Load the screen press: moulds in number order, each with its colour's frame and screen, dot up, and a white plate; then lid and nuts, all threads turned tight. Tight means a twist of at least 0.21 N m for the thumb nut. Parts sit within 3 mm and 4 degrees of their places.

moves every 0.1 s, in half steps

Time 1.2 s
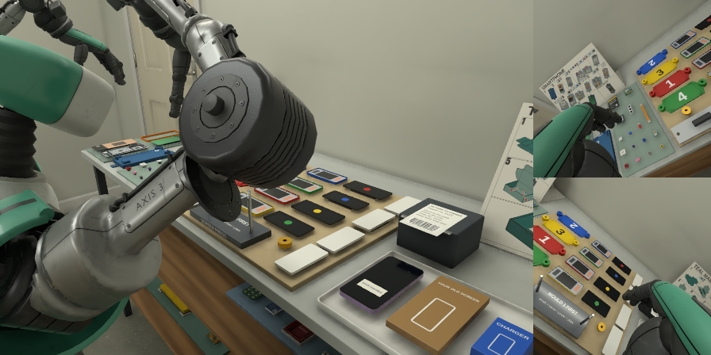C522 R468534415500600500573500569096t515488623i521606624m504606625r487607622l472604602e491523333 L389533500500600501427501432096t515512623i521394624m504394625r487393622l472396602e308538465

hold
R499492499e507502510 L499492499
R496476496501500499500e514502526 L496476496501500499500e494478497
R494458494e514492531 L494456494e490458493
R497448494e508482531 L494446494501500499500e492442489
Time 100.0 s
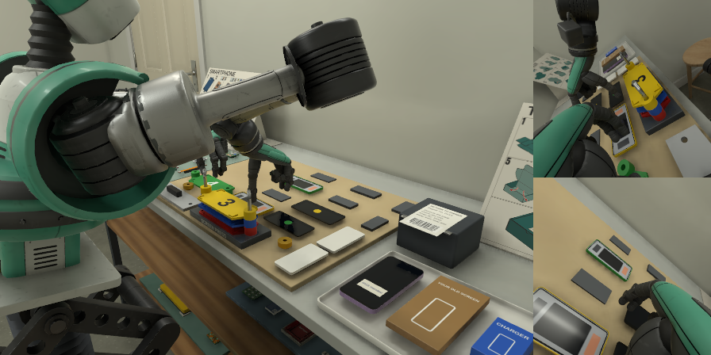C522 R491596463501600500576499565081t515499625i524595626m506595626r490540566l478539559e516515377 L456589490511598486433518572050t515486624i524420625m506421625r490459561l478461556e354545517

R425512552502498501500e476508587 L461514598503506500500r501502503
R442516540 L453514596503506500500r500501503l501500502
R462518526 L448512595503506500500l501500502
R481512513 L449510591503506500500
L453512586r500499501l500500501
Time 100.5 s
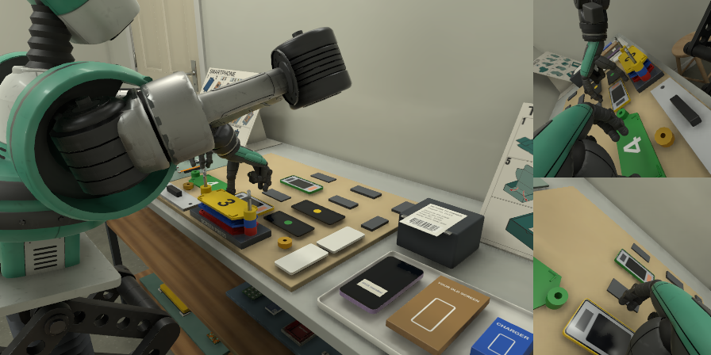C522 R480599471501600500575499566081t515499625i524595626m506595626r490540566l478539559e511518392 L444593516512598487437517576051t515486625i524420626m506420625r490461565l479461559e348543515

L464516567503504500500r500499501l500500501
L475518545r500499501
L488512521
hold
hold
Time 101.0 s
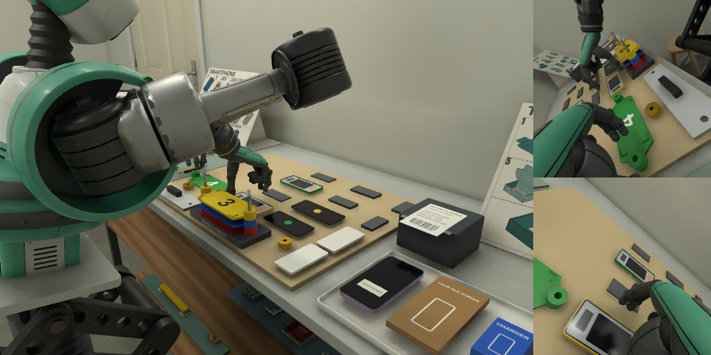C522 R480599471501600500575499566081t515499625i524595626m506595626r490540566l478539559e511518392 L439595524512599488438517577051t515486625i524420626m506420625r490460566l479461560e347544515

L501500498500500500500
hold
R501502498t500502500i500498500m500498500
R503510497499502502500t500504500i500496500m500495500
R504522493497502503500t500504500i500496500
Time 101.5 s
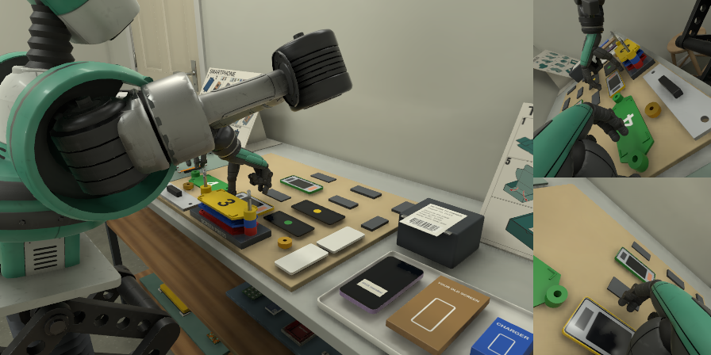C522 R480601470500600500576500565075t515502625i524592626m506592625r490540566l478539559e511519392 L439596524512599488438517577051t515486625i524420626m506420625r490460566l479461560e347544515

R504526495t500504500i500496500m500495500
R503524497t500504500i500496500m500495500
R500516497t500504500i500496500m500495500
R500506500t500504500i500496500m500495500
Rt500504500i500495500m500495500
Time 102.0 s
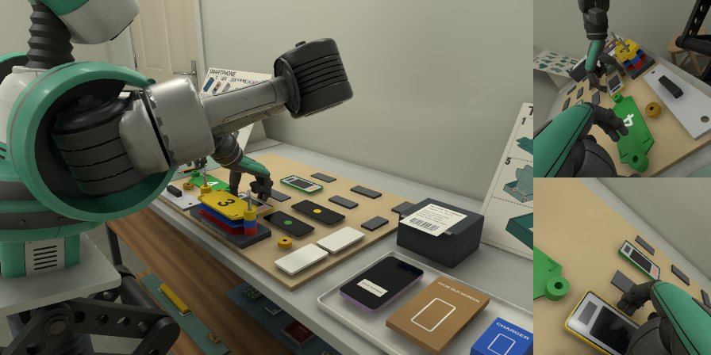C522 R481605470499600499576501565063t515507625i524586626m506585626r490540566l478539559e512522393 L439596524512599488438517577051t515486625i524420626m506420625r490460566l479461560e347544515

Rt500504500i500495500m500495500
Rt500504500i500495500m500495500
Rt500504500i500495500m500495500
Rt500499500i500499500m500499500
Rt500504500i500499500m500498500
Rt500509500i499497500m500496499r500500498l501501498
Rt501513499i499495500m500495499r500500497
Rt501511499r500500497l501501497
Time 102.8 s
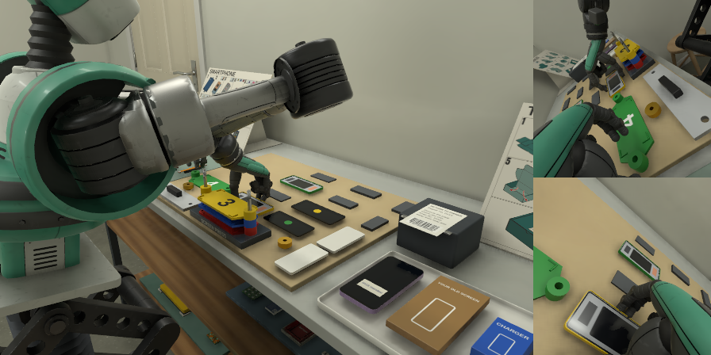C522 R481605470499600499576501565055t515511625i523581626m506581626r490541564l479540558e512522393 L439596524512599488438517577051t515486625i524420626m506420625r490460566l479461560e347544515

Rt501512499i500493499m500493499r500500497
R500496497r500500497l500500498
R501478496t500511499r500500497l500500498e501480490
R503456490r500500497l500500498
R506436474
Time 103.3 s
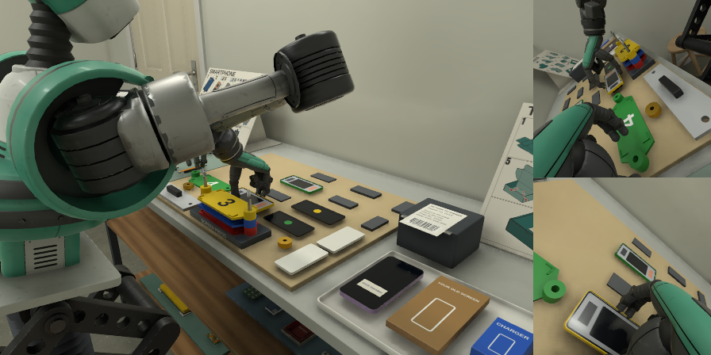C522 R481601469499600499576501565054t515511625i524580625m506580626r490540560l479540554e512518391 L439595524512599488438517577051t515486625i524420626m506420625r490460566l479461560e347544515

R506426455t500512499r500501497l500501498
R491432440e507460443 Le502500501
R469450429e502468454
R453474426i499495500r500501499l500501499e500478469
R446494431e496486489
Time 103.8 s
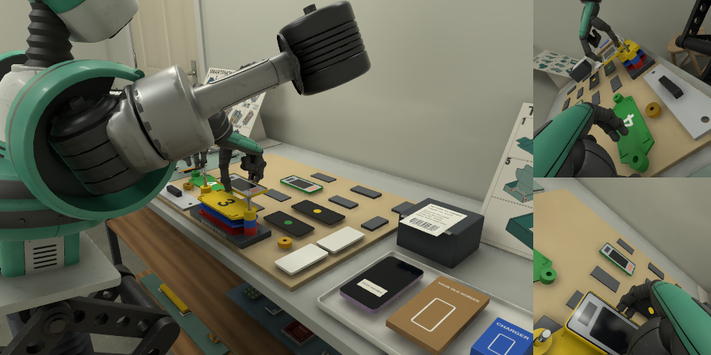C522 R476586453500600500576500565054t515511625i524580625m506580626r490541557l478541552e514510378 L439595524512599488438517577051t515486625i524420626m506420625r490460566l479461560e347543515

R456512450
R472518471t501512499r500501499
R486516486
hold
hold
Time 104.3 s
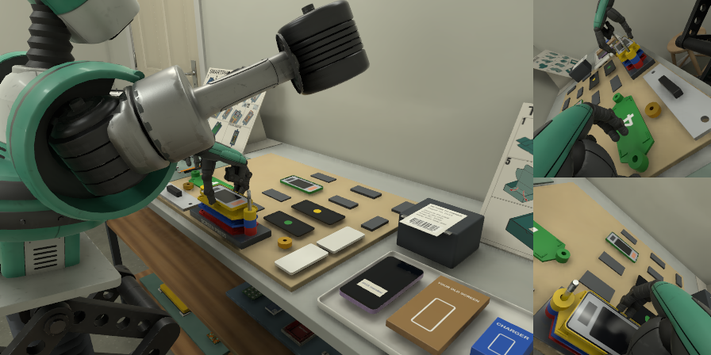C522 R470589445499600499576501565054t515511625i523580626m506580626r490543556l478542551e513510379 L439596524512599488438517577051t515486625i524420626m506420625r490460566l479461560e347544515

hold
R501506498
R501512498499498502500
R501510498
hold
hold
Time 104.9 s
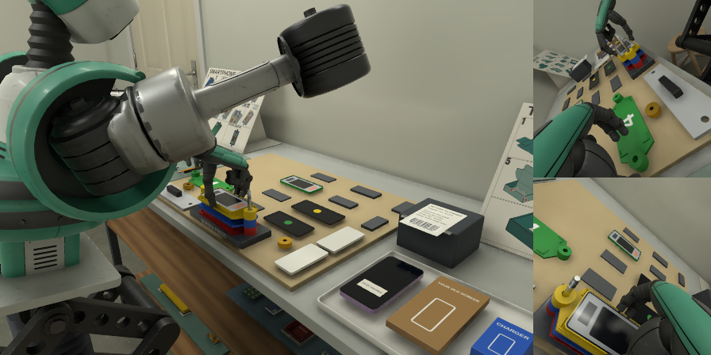C522 R470591445499600499575502566054t515511625i523580626m506580626r490543556l478542551e514511379 L439596524512599488438517577051t515486625i524420626m506420625r490460566l479461560e347544515

hold
hold
R500498500501502498500
hold
hold
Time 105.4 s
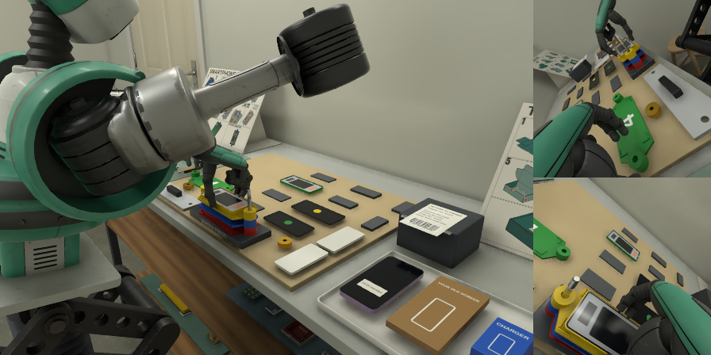C522 R470591445499600499576501565054t515511625i523580626m506580626r490543556l478542551e514511379 L439596524512599488438517577051t515486625i524420626m506420625r490460566l479461560e347544515

R500500500t500509499i500496499m500495499
Rt500503500i500499500m500498500
Rt500499500i500501500m500501500
Rt500499500i500502500m500502500
Rt500499500i500502500m500502500
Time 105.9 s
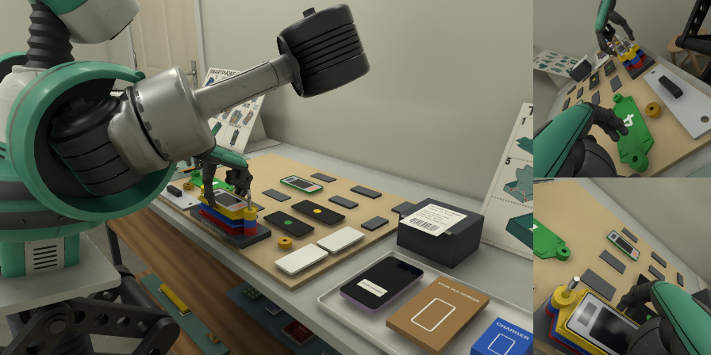C522 R470591445499600499576501565057t515509624i524582626m506581626r490543556l478542551e514511379 L439596524512599488438517577051t515486625i524420626m506420625r490460566l479461560e347544515

Rt500498500i500503500m500503500
Rt500497500i500503500m500504500
Rt500498500i500503500m500504500r500499502l500499501
Rr500497503l501498505
Rt500501500r500498506l500499503
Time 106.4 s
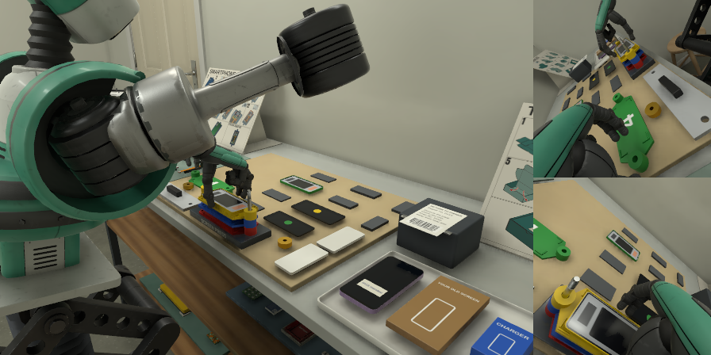C522 R470591445499600499576501565064t515507625i524586626m506586626r490541558l478541553e514511379 L439596524512599488438517577051t515486625i524420626m506420625r490460566l479461560e347544515

Rr500499504l501498503
Rl501498503
Rr500500502
R503496500t500497500i500503500m500503500r500500502l500500502
R517480499t500493500i500507500m500507500r500500502
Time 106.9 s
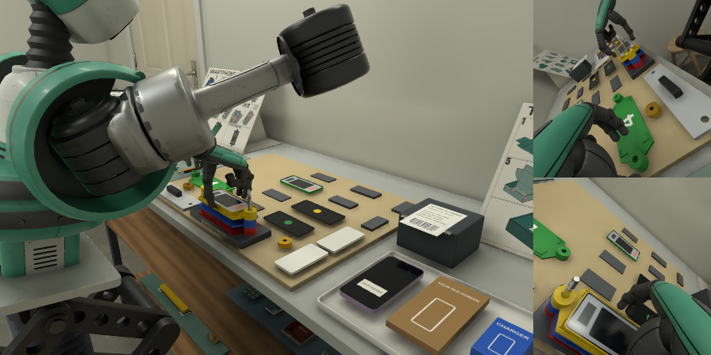C522 R470591445499600499576501565065t515507625i524587626m506587626r490540563l479538558e514511379 L439596524512599488438517577051t515486625i524420626m506420625r490460566l479461560e347544515

R535462498r500500502l500500501
R564462502r500500502l500500501
R589474507e508500423
R602500516l500501501e508514438
R604524523500500497500e510526461
